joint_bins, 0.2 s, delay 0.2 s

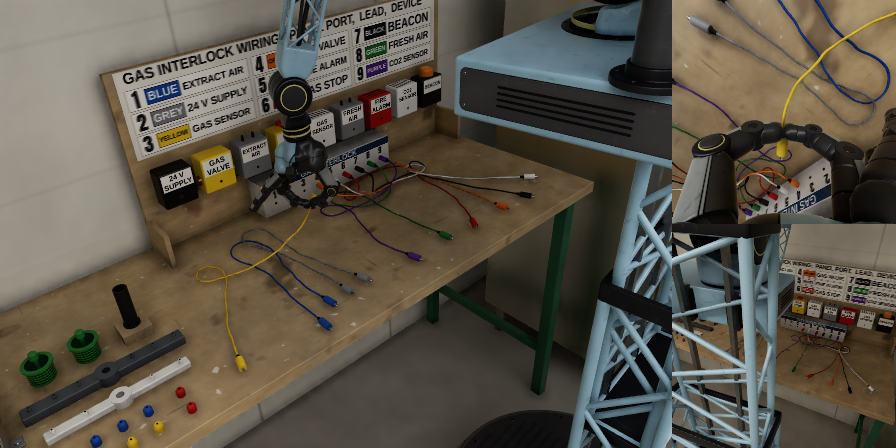R joints -2 66 15 105 -54 19 28, 639 136 108, -1 -4 -100, 83 55 -3, 0, tips 0 -13 158, 30 126 156, 0 8 160, -30 124 157. Torso joints 830. Base. Camera -261 834 757, 65 -55 -53, -69 -72 -9

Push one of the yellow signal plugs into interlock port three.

146 138 139 117 114 140 69 1 128 128 128 128 128 128 128 128 128 128 128 128 128 128 128 128
